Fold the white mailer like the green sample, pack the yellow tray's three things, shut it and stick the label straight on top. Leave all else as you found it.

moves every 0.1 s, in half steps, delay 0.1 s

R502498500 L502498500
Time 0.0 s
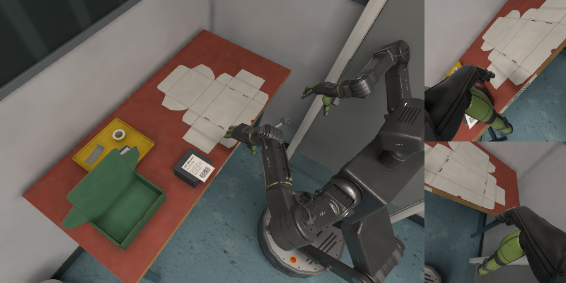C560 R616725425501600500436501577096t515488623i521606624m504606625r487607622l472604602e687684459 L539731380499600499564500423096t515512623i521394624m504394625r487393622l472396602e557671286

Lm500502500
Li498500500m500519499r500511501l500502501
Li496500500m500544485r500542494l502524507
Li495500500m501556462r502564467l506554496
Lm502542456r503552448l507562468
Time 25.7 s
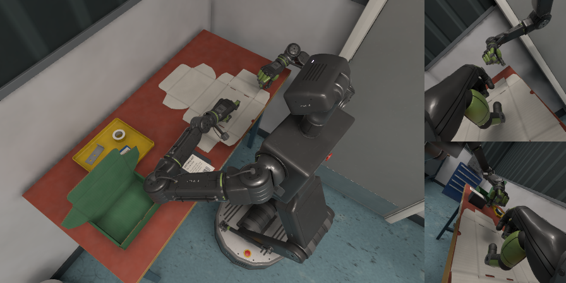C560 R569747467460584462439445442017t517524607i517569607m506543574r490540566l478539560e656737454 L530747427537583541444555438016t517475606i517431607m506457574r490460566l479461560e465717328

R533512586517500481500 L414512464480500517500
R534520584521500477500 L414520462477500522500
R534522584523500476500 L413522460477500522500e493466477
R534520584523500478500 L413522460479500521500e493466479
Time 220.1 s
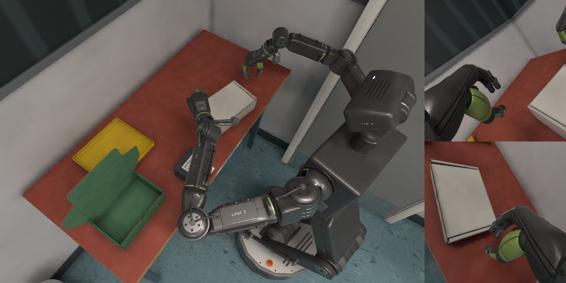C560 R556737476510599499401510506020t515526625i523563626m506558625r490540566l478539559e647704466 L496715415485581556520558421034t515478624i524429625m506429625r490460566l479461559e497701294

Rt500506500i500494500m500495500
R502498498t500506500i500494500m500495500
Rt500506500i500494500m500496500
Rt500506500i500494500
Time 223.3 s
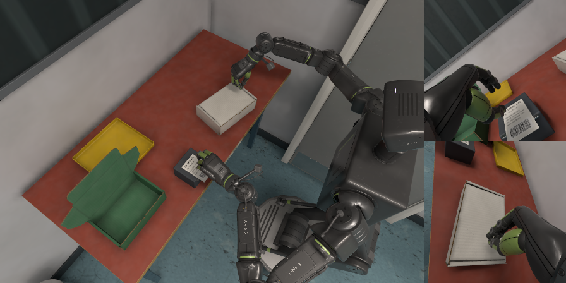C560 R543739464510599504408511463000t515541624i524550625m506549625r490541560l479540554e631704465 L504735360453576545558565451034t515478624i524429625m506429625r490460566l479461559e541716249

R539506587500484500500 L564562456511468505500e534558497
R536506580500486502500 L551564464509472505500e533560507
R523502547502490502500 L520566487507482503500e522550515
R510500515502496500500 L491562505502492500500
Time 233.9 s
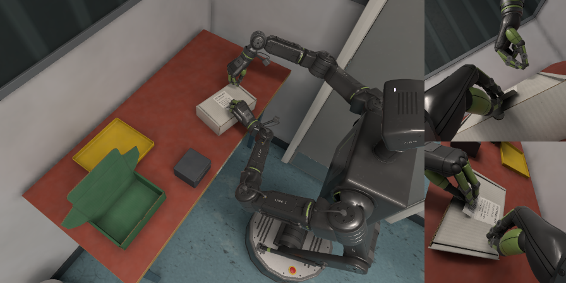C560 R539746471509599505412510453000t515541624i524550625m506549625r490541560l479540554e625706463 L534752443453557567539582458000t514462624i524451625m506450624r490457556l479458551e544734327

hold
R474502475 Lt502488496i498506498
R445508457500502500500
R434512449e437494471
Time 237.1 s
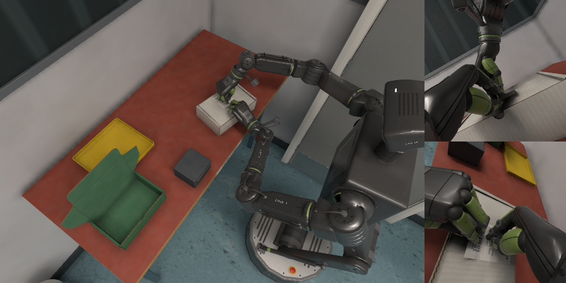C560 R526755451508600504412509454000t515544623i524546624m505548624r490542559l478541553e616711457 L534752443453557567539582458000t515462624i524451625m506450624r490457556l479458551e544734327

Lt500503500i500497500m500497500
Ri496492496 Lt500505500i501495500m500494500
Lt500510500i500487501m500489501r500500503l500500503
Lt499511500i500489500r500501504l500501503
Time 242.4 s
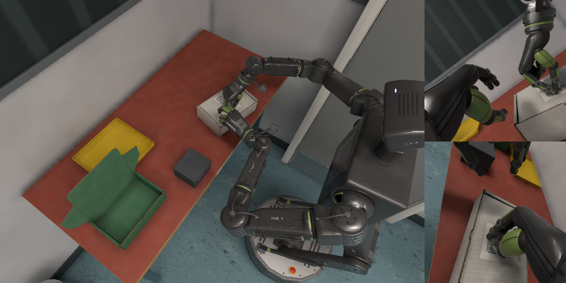C560 R534755444509599505412510454000t514541622i525550625m505552625r490541560l479541555e624711461 L522735413450567555545574450050t515486624i524421625m506421625r490460566l479461560e529721302

R508448503500502500500t500472502i501530502m500528502r500498504l500500503 L488468459
R514436510500504502500i499522499m501520499l500500502 L490468457
R526430525500504502500i499513498m501513499r500500502l500500502 L490468459
R536430537500506502500i498505499m501505499r500500502 L490468459e492474461
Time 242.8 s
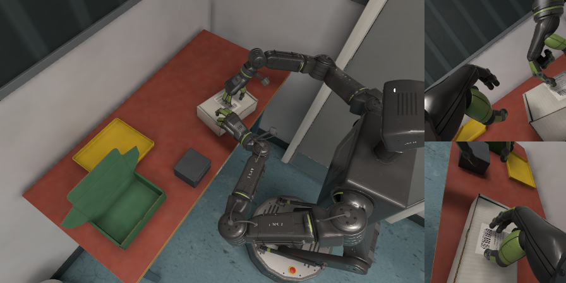C560 R536745445509600504411510455047t514515624i526578627m505577626r490539564l478540557e625708462 L520729406450567555545574450050t515486624i524421625m506421625r490460566l479461560e527718296

R539430545498508502500t501499500 L490470461e492472459
R541432545498508502500i499500499r500501502l501499501 L491472463
R541432545498508502500l501499501 L493482477
R538436541498508502500t500501500 L499492490
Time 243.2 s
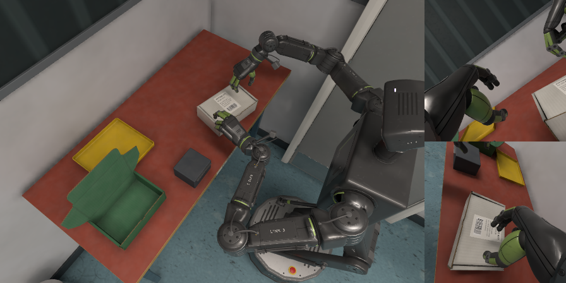C560 R544730455507600503409508460052t515513624i524580626m506580626r490540566l479540559e632702466 L517723398450567555545574450050t515486624i524421625m506421625r490460566l479461560e526713287

R524460525i499499500m501499499
R509486507
hold
hold
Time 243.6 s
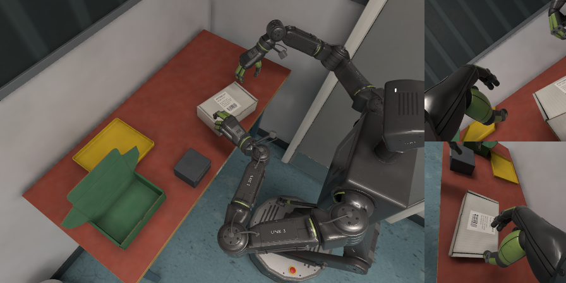C560 R548723460506600502407507463051t515514624i524579625m506579625r490540566l479539559e636699467 L517723398450567555545574450050t515486624i524421625m506421625r490460566l479461560e526713286

hold
hold
hold
R501496496 L503498495
hold
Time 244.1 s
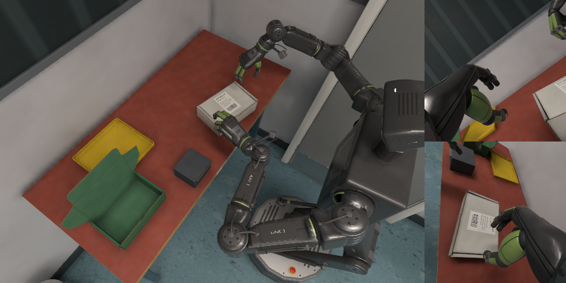C560 R548723460507600502407507463051t515514624i524579625m506579625r490540566l479539559e636699467 L517723398450567555545574450050t515486624i524421625m506421625r490460566l479461560e526713286

hold
hold
R502498498
hold
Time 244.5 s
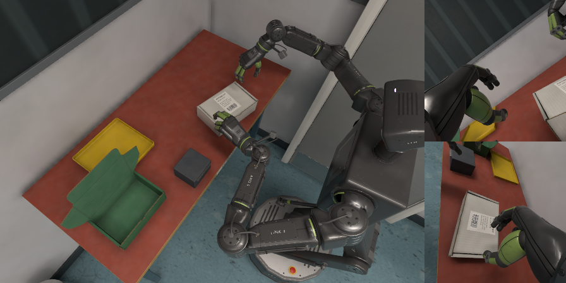C560 R548723460507600502407507463051t515514624i524579625m506579625r490540566l479539559e636699467 L518723397450567555545574450050t515486624i524421625m506421625r490460566l479461560e526713286

hold
hold
hold
hold
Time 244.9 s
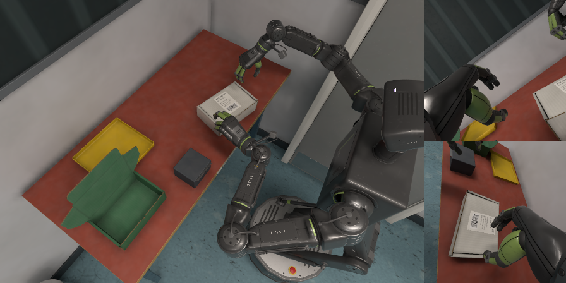C560 R548723460507600502407507463051t515514624i524579625m506579625r490540566l479539559e636699467 L518723397450567555545574450050t515486624i524421625m506421625r490460566l479461560e526713286

done
